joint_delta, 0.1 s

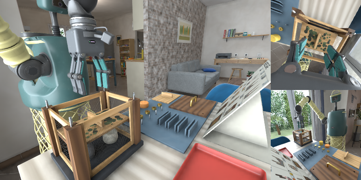R joints 158 28 15 109 -37 -60 35, 672 -294 235, 1 0 -100, -17 -99 0, 66. Torso joints 490. Base. Camera 970 -546 328, -49 82 -29, 86 50 -3

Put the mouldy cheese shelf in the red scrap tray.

R501498496498498499507500 B500500500
